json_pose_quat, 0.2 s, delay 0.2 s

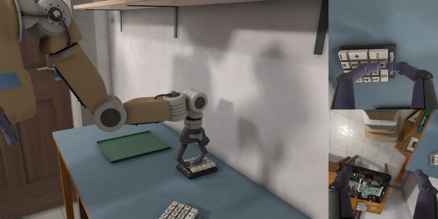R 283 26 336, 0 0 -100, 0 100 0, 126, tips 0 -74 146, 0 74 147. L 189 652 30, 0 0 -100, -27 -96 0, 9, tips 0 14 130, 0 -12 131. Base. Camera 740 -11 514, -68 66 -31, 70 72 0
{"right": {"position": [0.283, 0.026, 0.336], "rotation": [0.001, 0.000, -1.000, 0.001], "gripper": 0.126, "thumb": [0.000, -0.074, 0.146], "index": [0.000, 0.074, 0.147]}, "left": {"position": [0.189, 0.652, 0.030], "rotation": [0.001, 0.991, -0.136, -0.001], "gripper": 0.009, "thumb": [0.000, 0.014, 0.130], "index": [0.000, -0.012, 0.131]}, "base": [0.000, 0.000, 0.000]}

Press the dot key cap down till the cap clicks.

{"right": {"position": [0.283, 0.026, 0.335]}, "left": {"position": [0.189, 0.652, 0.029], "gripper": 0.019, "thumb": [0.000, 0.018, 0.130], "index": [0.000, -0.017, 0.131]}}
